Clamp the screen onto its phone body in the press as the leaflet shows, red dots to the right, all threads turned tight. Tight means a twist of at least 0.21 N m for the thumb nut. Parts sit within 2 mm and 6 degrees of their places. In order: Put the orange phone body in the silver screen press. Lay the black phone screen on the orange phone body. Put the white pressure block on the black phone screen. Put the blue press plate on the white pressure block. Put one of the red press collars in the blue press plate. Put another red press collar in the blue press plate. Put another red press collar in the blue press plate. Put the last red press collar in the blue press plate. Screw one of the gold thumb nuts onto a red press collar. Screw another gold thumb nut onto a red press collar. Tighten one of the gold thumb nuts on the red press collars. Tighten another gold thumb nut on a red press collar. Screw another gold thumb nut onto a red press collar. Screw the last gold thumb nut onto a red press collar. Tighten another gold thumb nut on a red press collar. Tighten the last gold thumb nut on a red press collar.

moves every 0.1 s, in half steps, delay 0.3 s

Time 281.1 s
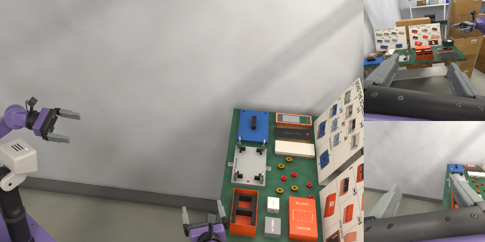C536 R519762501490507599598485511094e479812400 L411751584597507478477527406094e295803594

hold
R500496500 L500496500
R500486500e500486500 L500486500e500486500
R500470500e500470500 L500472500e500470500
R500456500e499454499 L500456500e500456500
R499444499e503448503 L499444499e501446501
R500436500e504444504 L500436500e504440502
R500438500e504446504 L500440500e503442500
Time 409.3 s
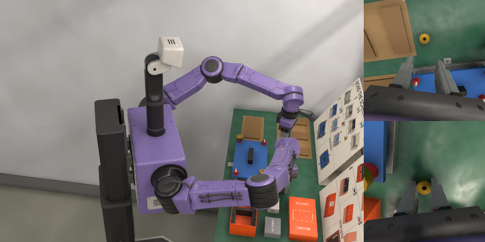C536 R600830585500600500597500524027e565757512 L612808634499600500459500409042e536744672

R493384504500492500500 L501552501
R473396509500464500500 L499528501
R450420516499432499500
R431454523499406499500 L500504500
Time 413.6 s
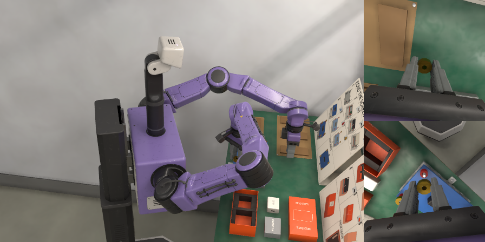C536 R558803601500600500434500575027e558739517 L617820632500600500483500401027e542753667

L468454518500400503500
L467476520501392501500
R500500500 L465492521500390500500
L465498521500388500500
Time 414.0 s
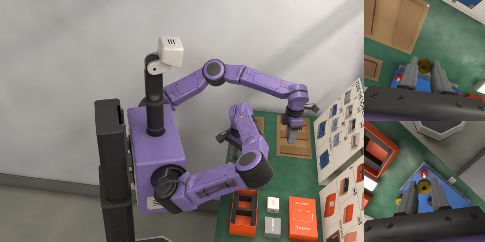C536 R558803600500600500434500575027e558739517 L615803634500600500513500401027e538744667

L464500520500388500500
L464500520500388503500
L464498520500388503500e472478523
L465498521499388501500
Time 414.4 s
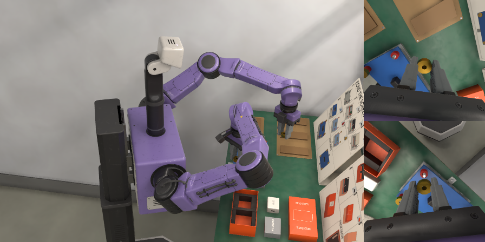C536 R558803601500600500434500575027e558739517 L609802637501600500573499432027e533740673

L465500521500388500500
L465498521500388500500
L464500520501388501500
L465500518500390503500
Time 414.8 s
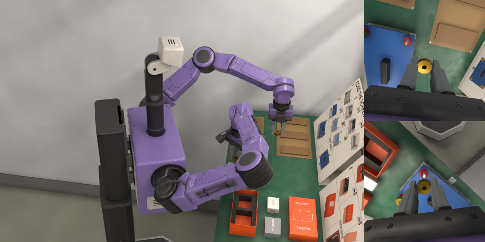C536 R558803600500600500434500575027e558740517 L602802641500600500600500495027e528736678

L470500517500400503500
L472500514499412501500
L478504512500434500500
L486510508500454500500
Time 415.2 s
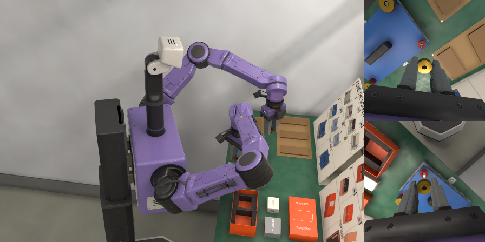C536 R558803600500600500434500575027e558739517 L596802645500600500581500559027e523733683

L493508504
hold
L500500500500498500500
L500500500
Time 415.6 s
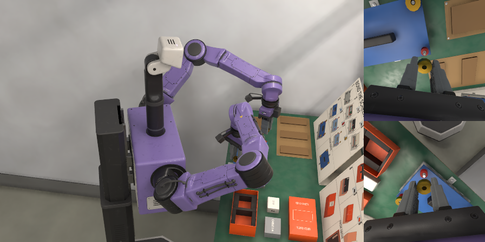C536 R558803601500600500434500575027e558739517 L592803647500600500552500586027e520732685

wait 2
R500508500500496500500 L500508500500496500500
R500516500500490500500 L499516499500490500500
R500528500500482500500 L499528499500480500500
R500534500500478500500 L500534500500476500500
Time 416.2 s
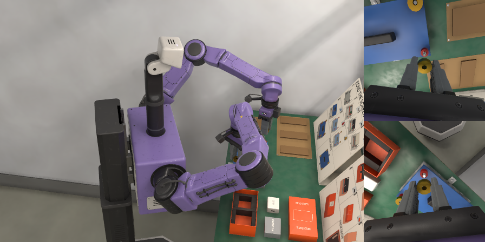C536 R558803601500600500434500575027e558739517 L592803647500600500550500587027e520732685

R500536500500478500500 L500536500500476500500
R500534500500482500500 L500534500500482500500
R500528500 L499528501
R500522500 L500522500500496500500e504502496
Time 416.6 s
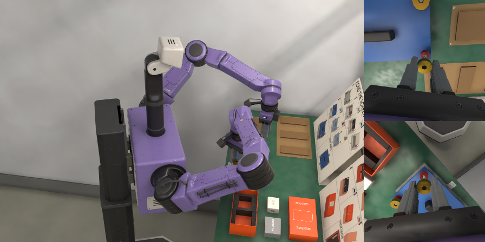C536 R558808601500600500427500568027e559741517 L592808647500600500539500592027e521733686

R500520500 L500520500
R500520500 L500520500
hold
R500506500 L500506500
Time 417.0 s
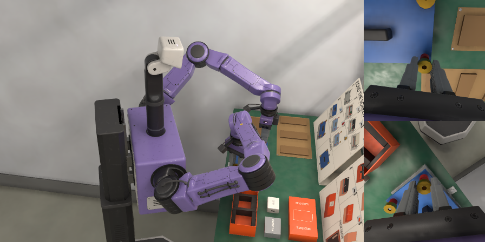C536 R558813601500600500423500563027e560743518 L592813647500600500533500594027e522734686

hold
hold
R500502500500534500500 L500502500500534500500
R501502499500570500500 L500502500500572500500
R501502499500602500500 L500502500500606500500
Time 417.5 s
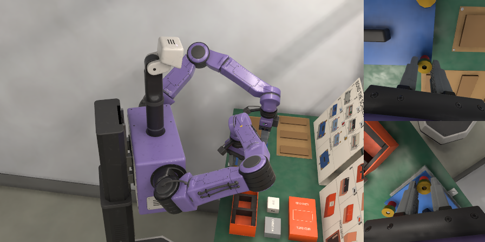C536 R558815601500600500423500563027e561745518 L592815647500600500533500594027e523735685

R501502499500618500500 L500502500500620500500
R501502499500624500500 L500502500500628500500
R501502499500628500500 L500502500500630500500
R500502497500628500500 L500502500500632500500
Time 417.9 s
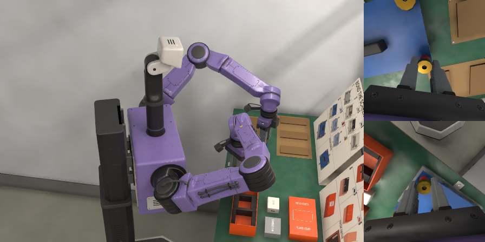C536 R558815601500600500448500585027e561745518 L592815647500600500564500577027e523736686

R499502499500628500500 L500502500500630500500
R499502499500626500500 L500502500500630500500
R499502499500626500500e506512500 L500502500500630500500
R499502499500628500500 L500502500499632499500
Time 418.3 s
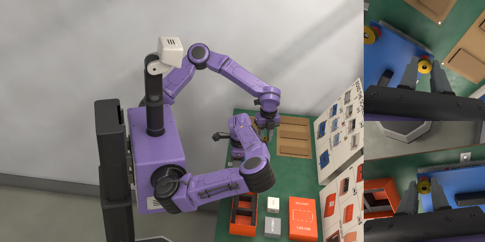C536 R558816600500600500522500597027e561746518 L592815647500600500600500509027e523738688

R499502499500628500500 L500502500500632500500
R500502500500626500500 L501502501500632500500
R500502500500626500500 L501502501500630500500
R500502500500626500500 L501502501500630500500
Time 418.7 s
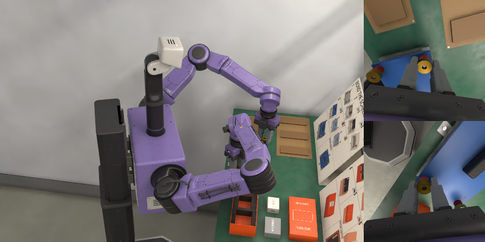C536 R558816600500600500585500553027e562747517 L592815647500600500576500434027e523739689

R500502500500628500500 L501502501500630500500
R500502500500626500500 L501502501500630500500e500500500
R500502500500626500500 L500502500500630500500
R500502500500626500500 L501502499500630500500
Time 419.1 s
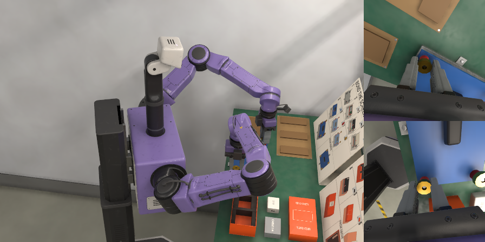C536 R558816600500600500598500478027e563748517 L592815647500600500505500400027e524741690

R500502500500626500500 L501502499500630500500
R500502500500626500500 L501502499500630500500
R500502500500626500500 L501502499500630500500
R500502500500628500500 L501502499500630500500
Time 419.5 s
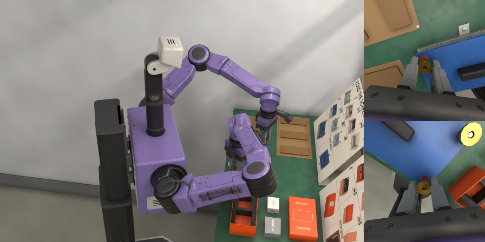C536 R557816600500600500553500415027e563750517 L592816647500600500431500428027e524741691

R500502500501628501500 L501502499500630500500
R501502501501626501500 L501502499500630500500
R501502501500626500500 L500502500500630500500
R501502501500626500500 L500502500500628500500
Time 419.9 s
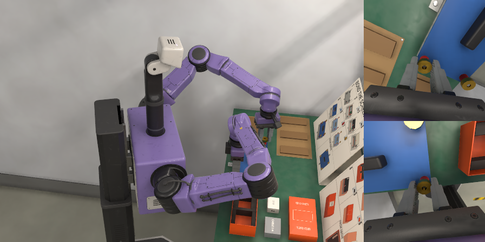C536 R557816601500600500478500402027e564752517 L592816647500600500400500500027e524742691

R500502500500624500500 L500502500500628500500
R501502499500616500500 L499502499500620500500
R501502499500604500500 L499502499500606500500
R501502499500570500500 L499502499500570500500
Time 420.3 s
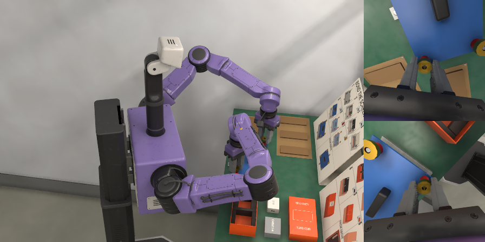C536 R557816601500600500415500447027e565754517 L592816647500600500430500572027e524743692

hold
hold
hold
hold
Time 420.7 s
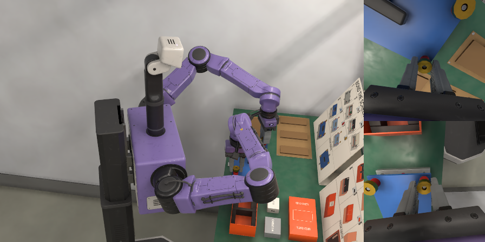C536 R558816601500600500400500507027e565756517 L592816647500600500488500599027e524743692

R500502500500500500511 L500504500500500500511
hold
R500502500 L500502500
hold
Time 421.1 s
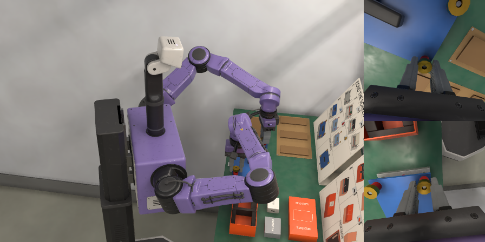C536 R558816601500600500401500512027e565756517 L592816647500600500493500600027e524743692

R500500500500480500500 L499498499500480500500
R500500500500446500500 L499498499500446500500
R500498500500410500500 L500500500500410500500e500492494
R500498500500386500500 L500500500500386500500
